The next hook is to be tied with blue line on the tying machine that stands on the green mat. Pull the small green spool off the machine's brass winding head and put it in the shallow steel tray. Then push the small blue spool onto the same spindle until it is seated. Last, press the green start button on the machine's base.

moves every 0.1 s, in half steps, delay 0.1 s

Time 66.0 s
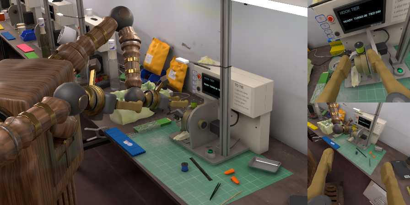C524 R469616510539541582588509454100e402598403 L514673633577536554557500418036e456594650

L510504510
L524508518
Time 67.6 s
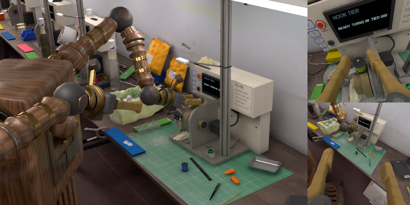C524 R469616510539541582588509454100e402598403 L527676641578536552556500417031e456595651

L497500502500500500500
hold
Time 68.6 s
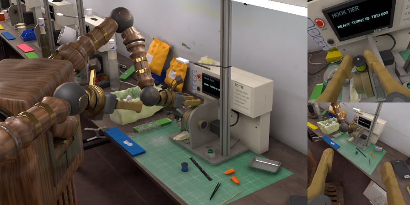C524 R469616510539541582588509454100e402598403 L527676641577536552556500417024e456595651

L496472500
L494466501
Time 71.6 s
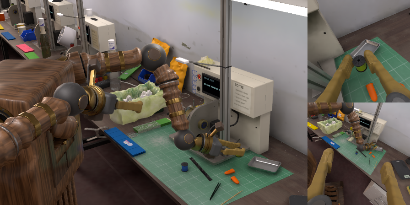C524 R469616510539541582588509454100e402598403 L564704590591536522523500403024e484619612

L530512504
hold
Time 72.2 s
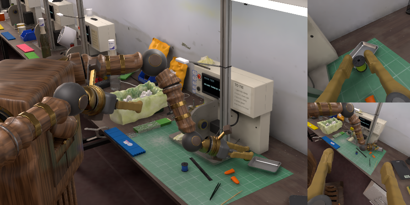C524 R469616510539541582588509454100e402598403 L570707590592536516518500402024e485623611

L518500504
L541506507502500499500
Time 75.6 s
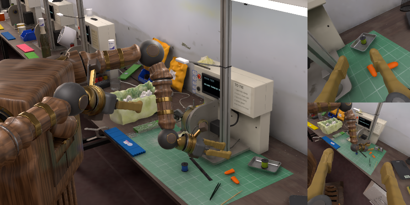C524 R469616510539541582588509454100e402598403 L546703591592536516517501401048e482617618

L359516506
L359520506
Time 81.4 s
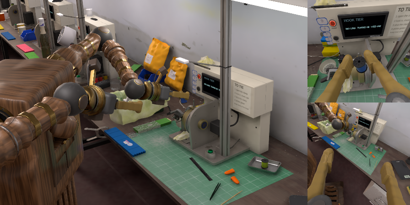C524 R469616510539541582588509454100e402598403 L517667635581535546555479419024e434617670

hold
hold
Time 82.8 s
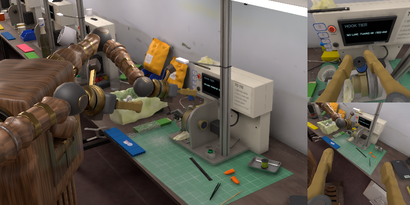C524 R469616510539541582588509454100e402598403 L525667642581534547556480419024e433618670

L494498510
L492498507
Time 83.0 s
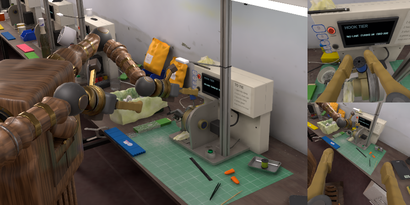C524 R469616510539541582588509454100e402598403 L526667643581534547555480419024e433618670

hold
L494498506
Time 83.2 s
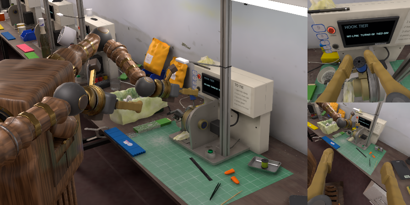C524 R469616510539541582588509454100e402598403 L526668643581534547555480419024e433618670

L496496505
L496496505
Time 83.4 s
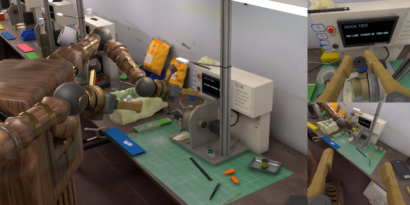C524 R469616510539541582588509454100e402598403 L526668642581534547555480419024e434617670

L497496502
L497498502
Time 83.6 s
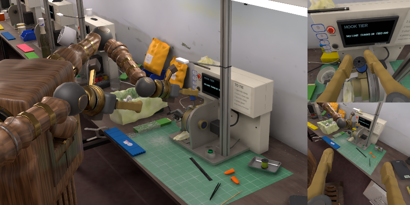C524 R469616510539541582588509454100e402598403 L526668642581533548555480419024e434617670

L497498502504502503500
L497500502507502505500
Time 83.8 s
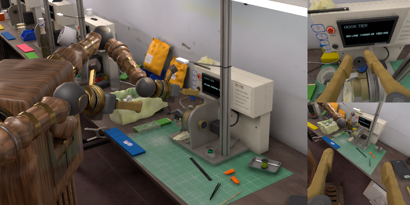C524 R469616511539541582588509454100e402598403 L526668642581533548556480419024e435616669

L497500502507502505500
hold
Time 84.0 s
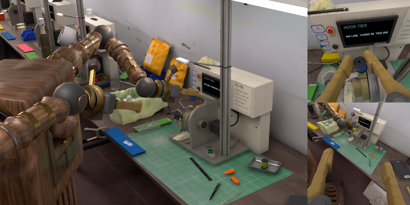C524 R469616510539541582588509454100e402598403 L526668642581533548555483419024e436615669

hold
hold
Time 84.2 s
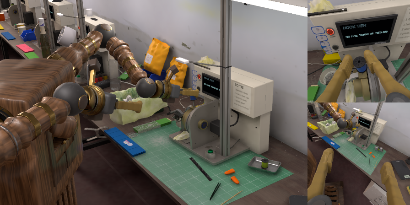C524 R469616510539541582588509454100e402598403 L526668642581533549556485418024e437614668

L494498506496500500500
L493494508494500497500
L492494509493500495500
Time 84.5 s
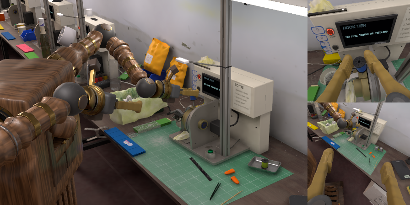C524 R469616510539541582588509454100e402598403 L526668642581533549556485418024e437614669

L491494512493500495500
hold
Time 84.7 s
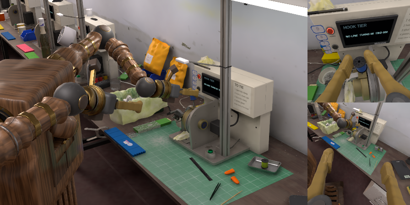C524 R469616510539541582588509454100e402598403 L526668642581533548555482419024e435616669

L492496511
L493498508
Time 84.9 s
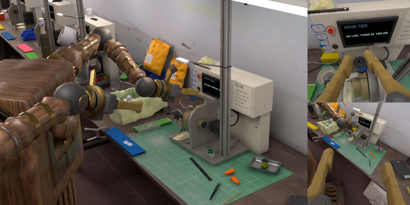C524 R469616510539541582588509454100e402598403 L526668642582534547555480419024e433618670

L494498506
L496496505
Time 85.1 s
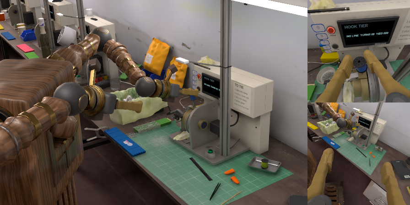C524 R469616510539541582588509454100e402598403 L526668643582534547555480419024e433618670

L496496505
L496496505
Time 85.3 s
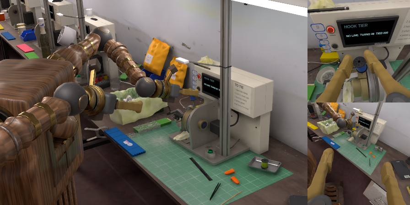C524 R469616510539541582588509454100e402598403 L526668642582533547555480419024e434617670

L495496503
L497496502505500504500
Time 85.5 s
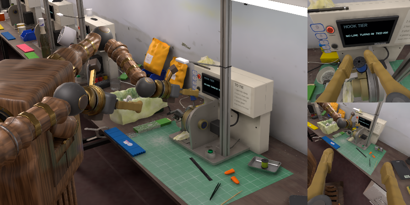C524 R469616510539541582588509454100e402598403 L526668642581533547555480419024e435616670

L497498502508500507500
hold
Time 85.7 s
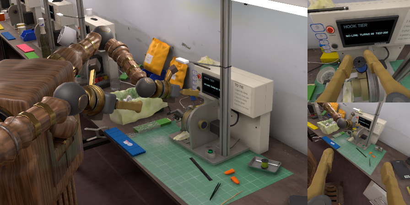C524 R469616511539541582588509454100e402598403 L526668642581534548555481419024e435616669

hold
hold
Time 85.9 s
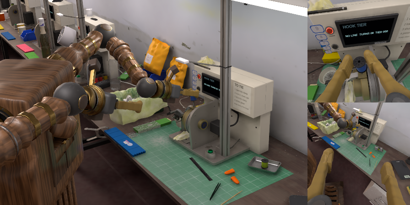C524 R469616510539541582588509454100e402598403 L526668642580534549556485419024e437614668

hold
L497496502510502506500
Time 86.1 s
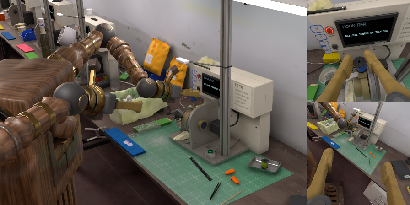C524 R469616510539541582588509454100e402598403 L526668642580534549556485419024e437614668

L499498498519502513500
L499500498522500515500
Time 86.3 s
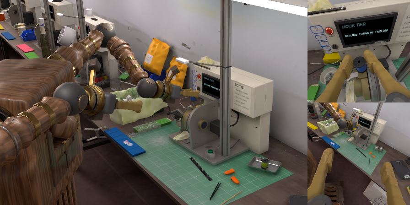C524 R469616511539541582588509454100e402598403 L526668642580534549556488418024e438613668

L499504498519500513500
L498516501511500508500
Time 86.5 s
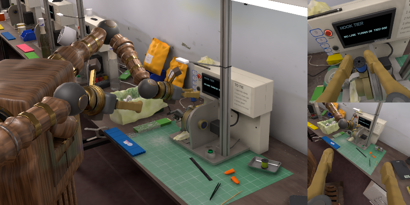C524 R469616510539541582588509454100e402598403 L527669641578534552556497417024e441610666

L498526501
L497532502
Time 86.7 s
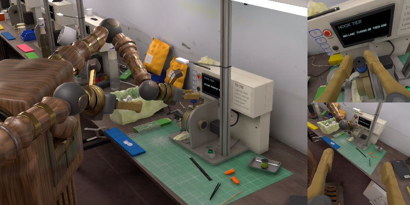C524 R469616510539541582588509454100e402598403 L527670641578534553556500417024e444608664

L497530502
L499526503
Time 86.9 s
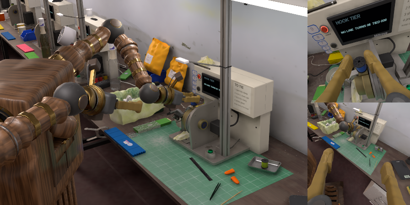C524 R469616510539541582588509454100e402598403 L527673641577534553556501417024e446608662

L499522503
L499520503
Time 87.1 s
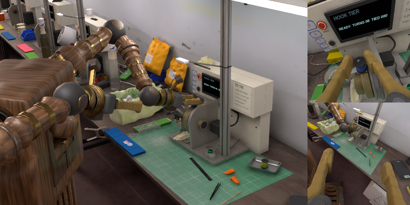C524 R469616510539541582588509454100e402598403 L527675641578534553557501418024e448608662

L499526503
hold
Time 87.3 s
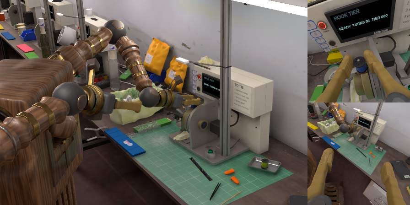C524 R468616510539541582588509454100e402598403 L527675641578532554557500418024e449609661

hold
hold
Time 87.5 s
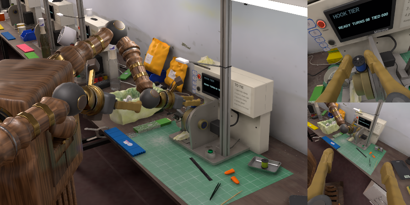C524 R468616510539541582588509454100e402598403 L527676642578532554557500418024e450609661

hold
L496510500
L495504498
L495500498
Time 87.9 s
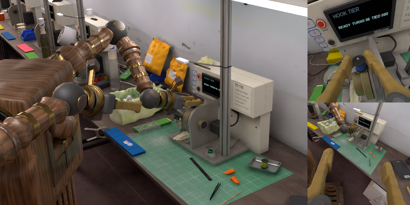C524 R468616510539541582588509454100e402598403 L527677642578532554557500418024e450609661

L496496500
hold
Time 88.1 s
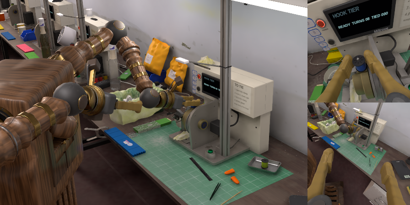C524 R469616510539541582588509454100e402598403 L527677641578533554557501418024e449609661

hold
hold
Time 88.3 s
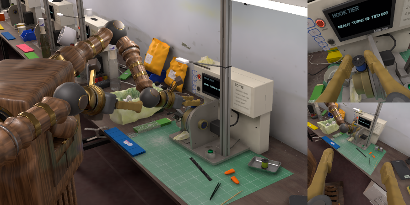C524 R469616511539541582588509454100e402598403 L527677641577534553556501417024e449609661

L497496502500500500510
L497496502500500500507
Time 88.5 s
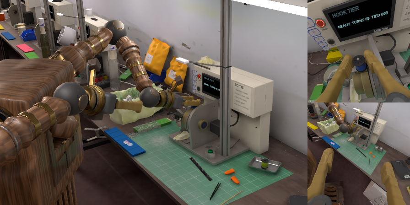C524 R469616511539541582588509454100e402598403 L527677641577534553556500417024e449609661

L497496502
hold
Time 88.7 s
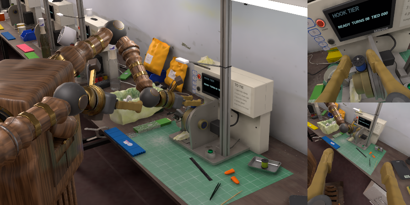C524 R469616510539541582588509454100e402598403 L527676641577534553556500417031e449609661

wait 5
L496496505
hold
hold
hold
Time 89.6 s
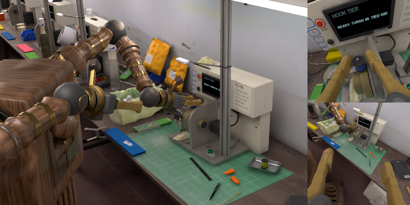C524 R469616510539541582588509454100e402598403 L527676641577535553556500417031e448609661

L478496494
L461494480
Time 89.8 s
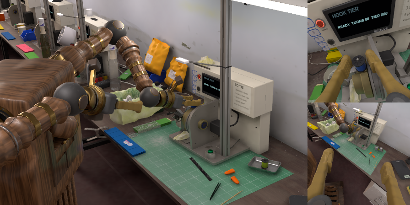C524 R469616510539541582588509454100e402598403 L527676641577535553556500417031e448609661

L446494466499504503500e522488483
L442494455495508507494
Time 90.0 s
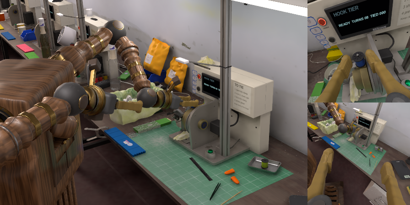C524 R469616510539541582588509454100e402598403 L523676639577535553556500417031e448609662

L452500435491514517500
L469508416486518524487
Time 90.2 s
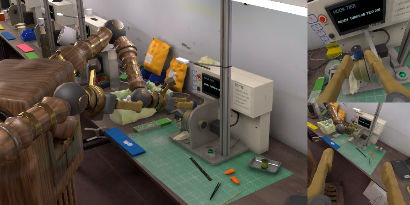C524 R469616510539541582588509454100e402598403 L519676634578537550554500416025e448608662

L496522403484522529500
L521534403485524531492
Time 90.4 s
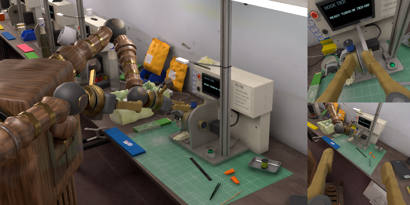C524 R469616510539541582588509454100e402598403 L517677627578545544549500413014e449607661

L544548415485524531500
L560560432485524531495
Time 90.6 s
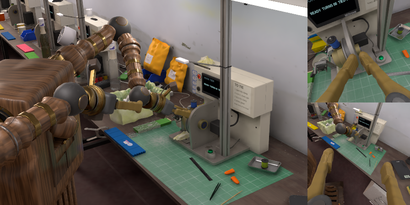C524 R469616510539541582588509454100e402598403 L519680618576554536543501410004e453605657

L570572453485524534500
L574580472486526533500
